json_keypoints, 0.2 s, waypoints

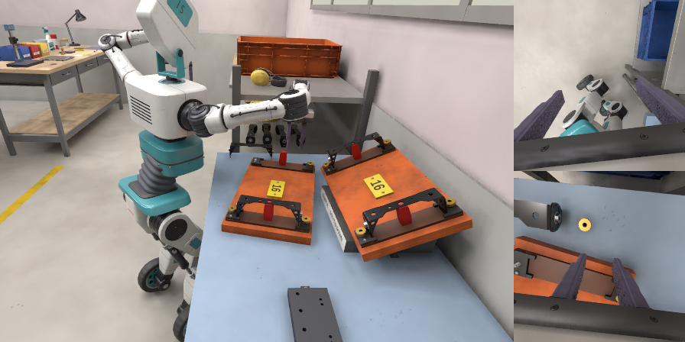R 482 -298 950, 0 0 -100, 73 -69 0, 46. L 270 330 1110, 0 0 -100, 87 -50 0, 128. Base. Camera -512 -1105 1497, 61 64 -47, 74 -67 4
{"right": {"points": [482.2, -297.2, 1069.8, 458.0, -275.0, 949.8, 506.0, -320.4, 949.9]}, "left": {"points": [270.0, 330.1, 1230.0, 334.1, 293.2, 1110.0, 206.0, 367.4, 1110.0]}, "base": [0.0, 0.0, 0.000]}

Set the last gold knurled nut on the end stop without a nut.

{"right": {"points": [484.2, -279.8, 1067.8, 454.1, -266.5, 947.8, 514.0, -294.2, 947.9]}, "left": {"points": [270.1, 330.2, 1229.8, 334.2, 293.3, 1109.8, 206.1, 367.5, 1109.8]}}
